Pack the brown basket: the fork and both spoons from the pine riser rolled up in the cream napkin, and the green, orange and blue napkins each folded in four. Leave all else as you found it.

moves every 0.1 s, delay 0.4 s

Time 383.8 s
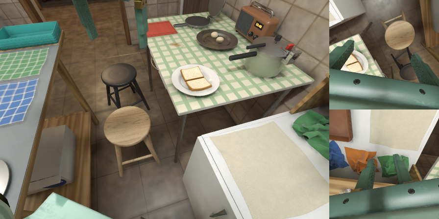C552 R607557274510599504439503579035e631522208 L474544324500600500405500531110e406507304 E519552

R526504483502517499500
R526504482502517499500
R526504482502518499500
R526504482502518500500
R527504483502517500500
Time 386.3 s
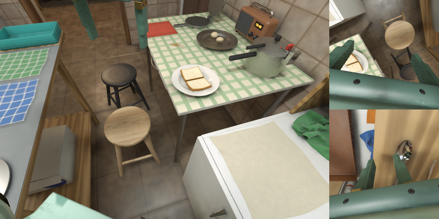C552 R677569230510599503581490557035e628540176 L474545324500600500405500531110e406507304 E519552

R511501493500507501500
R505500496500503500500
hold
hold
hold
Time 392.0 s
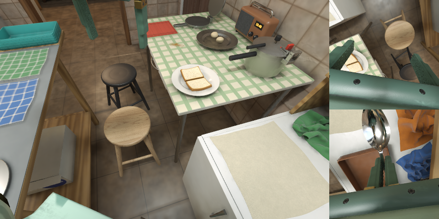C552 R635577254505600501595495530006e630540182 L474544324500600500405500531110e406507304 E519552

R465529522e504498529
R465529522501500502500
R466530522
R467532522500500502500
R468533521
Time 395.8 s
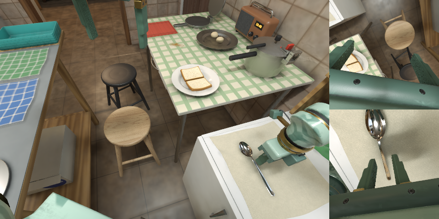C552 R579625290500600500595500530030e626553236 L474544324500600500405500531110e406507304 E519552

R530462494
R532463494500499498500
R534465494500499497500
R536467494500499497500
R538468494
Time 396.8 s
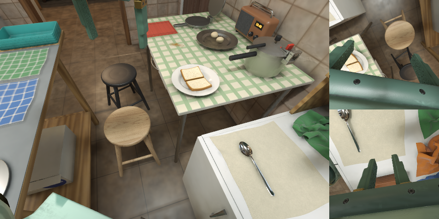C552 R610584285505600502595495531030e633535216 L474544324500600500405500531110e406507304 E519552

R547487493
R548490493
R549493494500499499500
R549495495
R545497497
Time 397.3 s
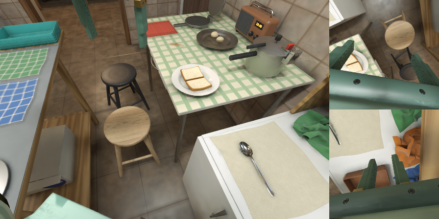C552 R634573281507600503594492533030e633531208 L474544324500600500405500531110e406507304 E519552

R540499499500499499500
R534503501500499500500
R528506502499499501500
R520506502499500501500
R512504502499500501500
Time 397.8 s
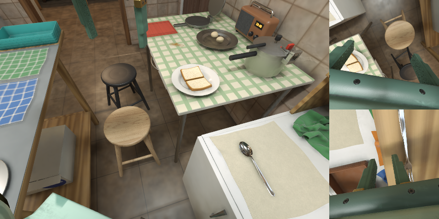C552 R656570279507600503594492534030e633530209 L474544324500600500405500531110e406507304 E519552

R505502501
hold
hold
R500505501
R500510502500501501500
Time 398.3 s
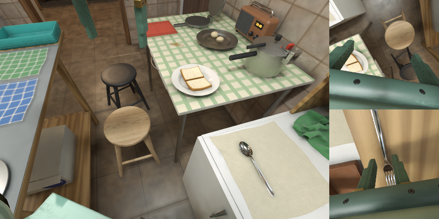C552 R670572280504600501594496535030e632529216 L474544324500600500405500531110e406507304 E519552

R499514502500502502500
R499515502500501502500
R499514502500501502500
R499511502499501502500
R499506501
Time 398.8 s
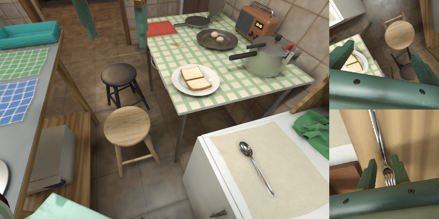C552 R670575281503600501594496534030e632530217 L474544324500600500405500531110e406507304 E519552

hold
hold
hold
hold
R500500499501500500493
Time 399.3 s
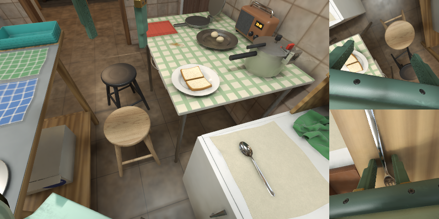C552 R669581282500600500594500533030e632532220 L474544324500600500405500531110e406507304 E519552

hold
R499499499500500500493
hold
R500499500500500500494
hold
R500500500500500500497
hold
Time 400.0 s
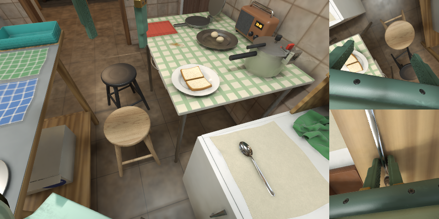C552 R669581282500600501594499533016e632532219 L474544324500600500405500531110e406507304 E519552

hold
R500500499500500500497
hold
hold
R499494499500500499500
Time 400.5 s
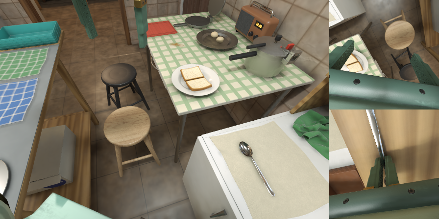C552 R669581282500600501594499533007e632532219 L474544324500600500405500531110e406507304 E519552

R497488499
R494482499501501498500
R489480500501501498500
R478485501
R467495502
R458500503
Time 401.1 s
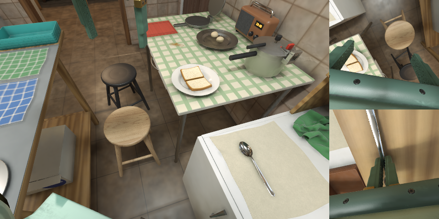C552 R669579282501600500594499533006e632531218 L474544324500600500405500531110e406507304 E519552

R452501505
R450501505
R449502505
R450506504e500500500
R451510504e500500502
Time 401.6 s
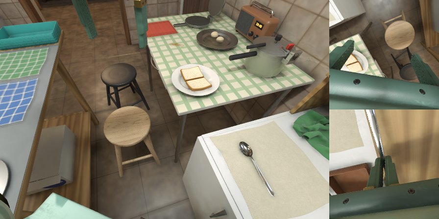C552 R656573282504600502595496532006e632530213 L474544324500600500405500531110e406507304 E519552

R452515503
R453520503
R455524504500500502500
R457526503
R459529503500500502500
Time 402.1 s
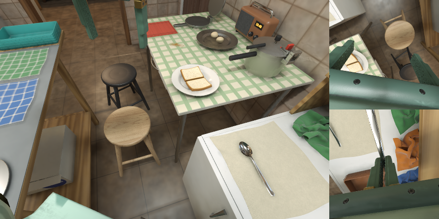C552 R633576285504600501595496532006e633531212 L474544324500600500405500531110e406507304 E519552

R460531503
R462532502
R464533502499499502500
R466535502
R466537502
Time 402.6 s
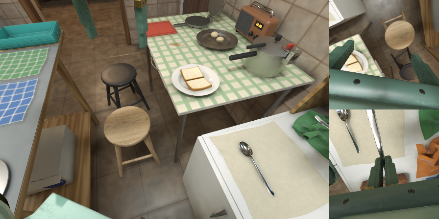C552 R607589286503600501595497532006e632535218 L474544324500600500405500531110e406507304 E519552

R467537502
R470537502
R474535502
R478532502
R482529502
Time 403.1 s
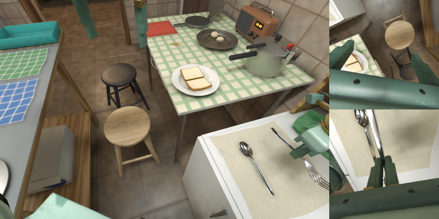C552 R590605287501600500595499533006e630543229 L474544324500600500405500531110e406507304 E519552

R485527501
R490523500
R495517500
R498512500
R500510500
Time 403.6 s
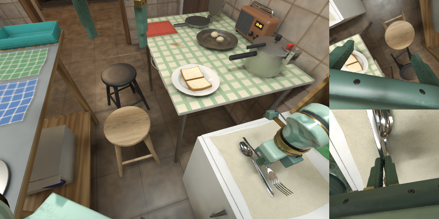C552 R576624289501600500595499533006e625553239 L474544324500600500405500531110e406507304 E519552

R500508500
R500506499
R500503499
hold
hold
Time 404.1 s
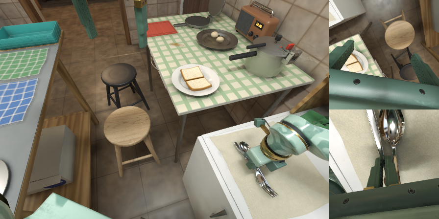C552 R572635289501600500595499533006e622559241 L474544324500600500405500531110e406507304 E519552

R500499500500500501507
hold
hold
hold
R500500499
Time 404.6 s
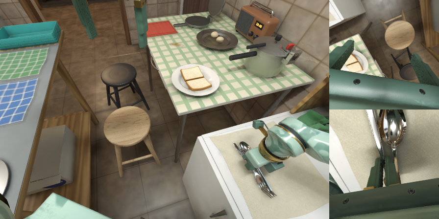C552 R572637289501600500595499533006e622560241 L474544324500600500405500531110e406507304 E519552

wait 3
R500494500
R500488500
R501479500500500499500
R501472499
R504466498
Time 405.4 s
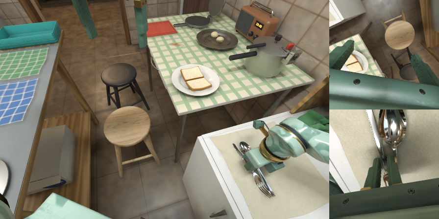C552 R572637289500600500595500533013e622560240 L474544324500600500405500531110e406507304 E519552

R508462495
R514459493500500499500e509473487
R520459490500500498500
R524461487500500498500
R528463485500500498500
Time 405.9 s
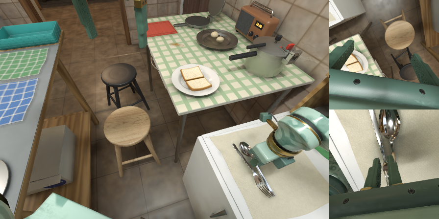C552 R573625289501600500595499533013e624554239 L474544324500600500405500531110e406507304 E519552

R531465485501500498500
R532467483500500497500
R534469482500500497500
R535471482500500497500
R537473481500500497500
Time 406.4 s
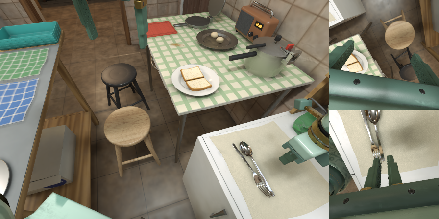C552 R584605284503600501594496533013e630542228 L474544324500600500405500531110e406507304 E519552

R538475480500500497500
R539477480501500497500
R540479480501500497500
R541480479500500496500
R542482478500501496500
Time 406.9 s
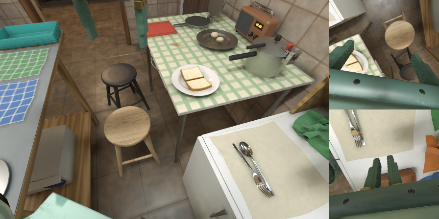C552 R603589274508600503594492533013e633536209 L474544324500600500405500531110e406507304 E519552

R542485478500501496500
R543487478500500496500
R544490477501500496500
R545492477501500496500
R545495476500500496500
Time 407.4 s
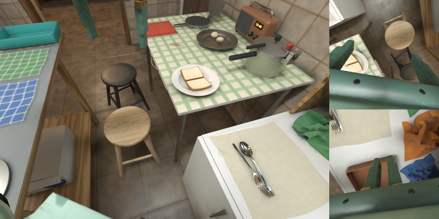C552 R624577264513599504594487532013e632538191 L474544324500600500405500531110e406507304 E519552

R545496475500500496500e494508483
R544496474501500495500e494508484
R543497474501500495500e494507486
R544497474501500495500e495504488
R544497475500501496500e497503492
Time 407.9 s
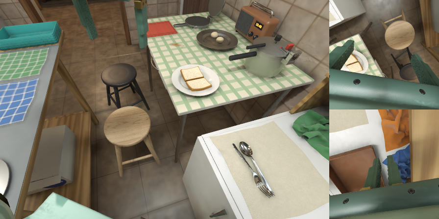C552 R646573252518598506593481532013e630541180 L474544324500600500405500531110e406507304 E519552

R544497476500501496500e498501495
R544498476500500496500e499500497
R543499477e501499501
R542499480500500498500e503498506
R538500484500500498500e504496509
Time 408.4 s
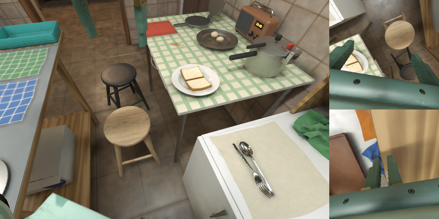C552 R669570239524597508591474531013e627544173 L474544324500600500405500531110e406507304 E519552

R534501486e505495510
R533502487e505494513
R533503488e506493517
R533505490e507493519
R532506490
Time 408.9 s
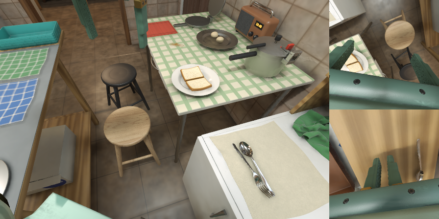C552 R691570228527596509591471531013e628543175 L474544324500600500405500531110e406507304 E519552

R530505491
R527505492
R519503495
R512502497
hold
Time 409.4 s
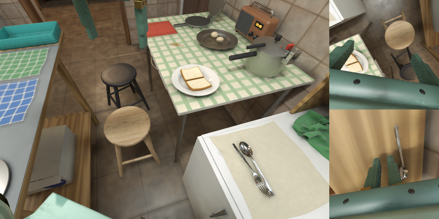C552 R706573223527596509590471531013e631539184 L474544324500600500405500531110e406507304 E519552

hold
hold
hold
R502503500500501499505
R504507500
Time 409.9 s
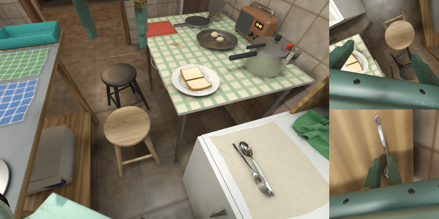C552 R717575220528596509590471531013e633536195 L474544324500600500405500531110e406507304 E519552

R505509501
R505509501
R504508501499500500500
R504507501
R502504501
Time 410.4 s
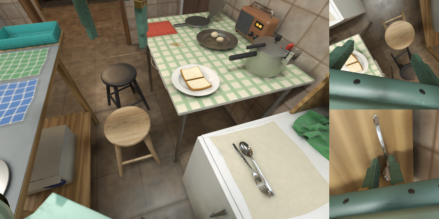C552 R718577220529595509590470531018e633536195 L474544324500600500405500531110e406507304 E519552

hold
hold
R501502500500500500493
hold
R501501500500500500496
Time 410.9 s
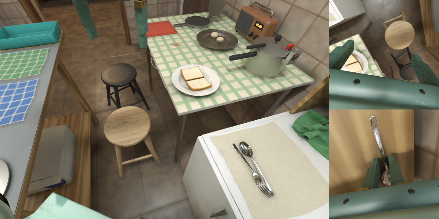C552 R720580221529596508590470531018e634536201 L474544324500600500405500531110e406507304 E519552

hold
R500500500500500500497
hold
hold
hold
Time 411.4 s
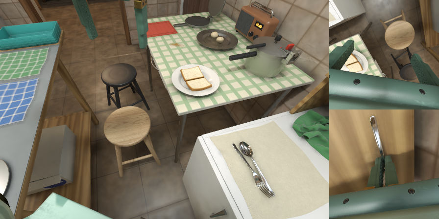C552 R720581221528596508590471531006e634536201 L474544324500600500405500531110e406507304 E519552

R498495500
R495490500500500500504
R490485500
R485484501
R477488504501500501500
R469493507
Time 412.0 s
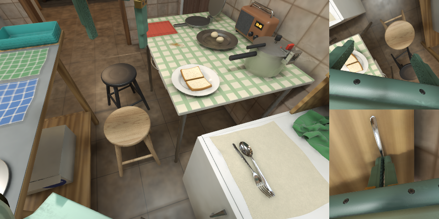C552 R719580221528596508590471531004e633536201 L474544324500600500405500531110e406507304 E519552

R461496511500501502500
R457497514500501503500
R455498516500501503500e493510481 Le499500500
R455499517500501503500
R454500520500500504500
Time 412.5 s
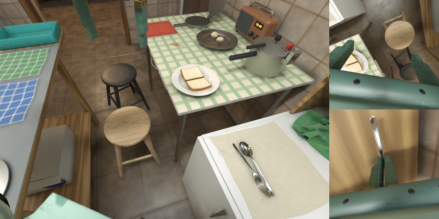C552 R710574223529595508590470531005e631539186 L474544324500600500405500531110e406507304 E519552

R453502521499500504500
R453502522499501504500
R453502523500501504500
R453502524500501505500e501501504
R453502525500501505500e502500508
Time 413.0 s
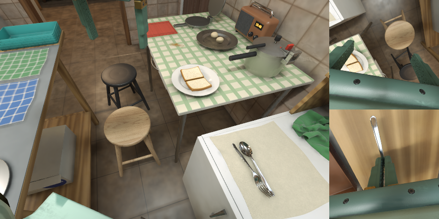C552 R689573230526596507592473529005e628544175 L474544324500600500405500531110e406507304 E519552

R454503525499501504500e503498511
R454503525499501504500e504495513
R454503524500501504500e505494515
R454505524500501504500
R455509524499501504500
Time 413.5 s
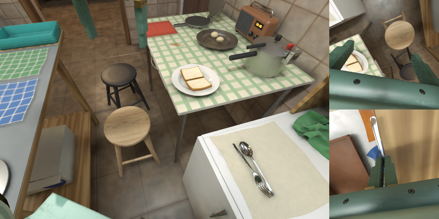C552 R662573243520598505594479528005e628543175 L474544324500600500405500531110e406507304 E519552

R455512524499501505500
R456515524499501505500
R457519523500501505500
R458523522500502504500
R459525521500502504500e505492530
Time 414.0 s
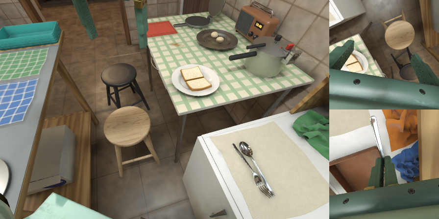C552 R638576255515599503595485526005e630541183 L474544324500600500405500531110e406507304 E519552

R460527521499501504500
R462528520500501504500
R463531520500502504500
R464532520500502504500
R465533519499501503500
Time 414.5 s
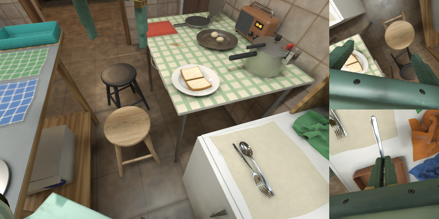C552 R616587267509600501597491524005e633537196 L474544324500600500405500531110e406507304 E519552

R466534518500501503500
R466536518500501503500
R468536517
R472534516
R475531513
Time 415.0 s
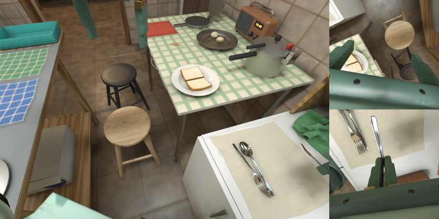C552 R597603277503600500598497521005e633538215 L474544324500600500405500531110e406507304 E519552

R479529511
R483527509
R490522505
R495517502
R499512501
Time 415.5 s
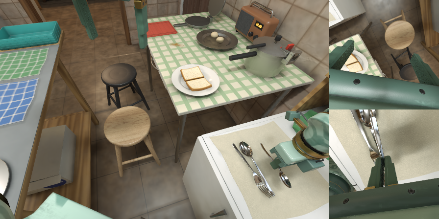C552 R581621285501600499598499521005e628547233 L474544324500600500405500531110e406507304 E519552

R499510500
R500508500
R500506499
R500503499
hold
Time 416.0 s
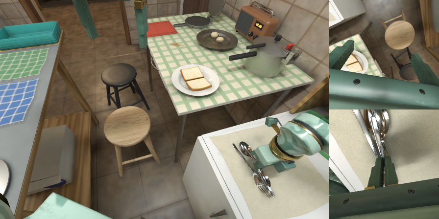C552 R576632288501600500598499521005e625553239 L474544324500600500405500531110e406507304 E519552

hold
hold
R500500500499500500511
hold
hold
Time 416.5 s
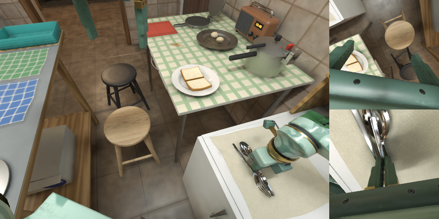C552 R576635288501600500598499521005e624555239 L474544324500600500405500531110e406507304 E519552

hold
hold
hold
hold
R500494499e501494500
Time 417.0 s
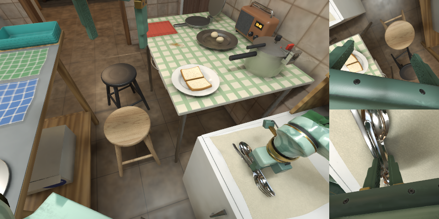C552 R576635288501600499598500521016e624555239 L474544324500600500405500531110e406507304 E519552

R500487499e502490499
R499479497e504488496
R498473495500499501500e505486494
R497472491500495501500
R497473486500491500500
R496477482500487500500
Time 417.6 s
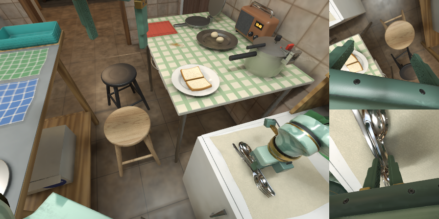C552 R576633288501600499598500521016e624553239 L474545324500600500405500531110e406507304 E519552

R496480482500486500500
R497486484500488500500
R498491488499491500500
R498496494499495500500
R499498498
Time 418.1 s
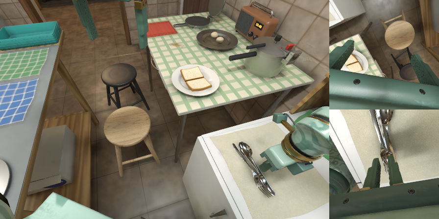C552 R575619282500600500595500532016e627545235 L474545324500600500405500531110e406507304 E519552

hold
hold
hold
B500500499
R499500501500499500500 B500501498
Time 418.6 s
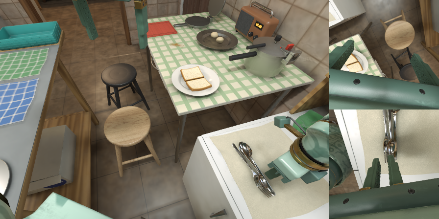C552 R574615277500600500589500545016e629543232 L474545324500600500405500531110e406507304 E519552

B501501497
R499500501 B501501496
R499500501500499500500 B501502495
R498499501 B501502494
R497499502500498500500 B501502493
R497499503 B501503492
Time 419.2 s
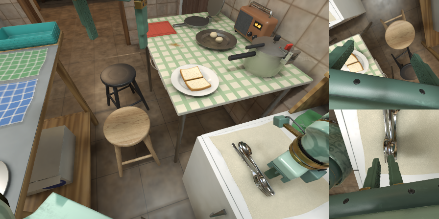C552 R574615278500600499589500546016e629543233 L474545324500600500405500531110e406507304 E519552

R498500503500498500500 B502504491
R497499503500498500500 B502504490
R497500503500498500500 B502503489
R497500503501498500500 B502504488
R496500503501497500500 B502504487
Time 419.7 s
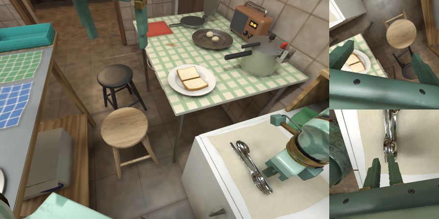C552 R573615279500600499588500548016e628543235 L474545324500600500405500531110e405507304 E519552

R495499504500497500500 B503505486
R495499504500497500500 B503505486
R496500504500497500500 B503505485
R495500504500497500500 B503505484
R495499504500497500500 B503506482
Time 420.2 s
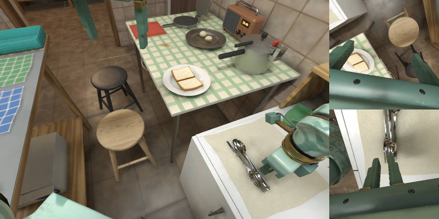C552 R571615280500600500586500552016e627543237 L474545324500600500405500531110e406507304 E519552

R494499505500496500500 B503506482
R494499505500496500500 B503507481
R494500505500496500500 B504507481
R493500505500496500500 B504507480
R493500505500496500500 B504507480
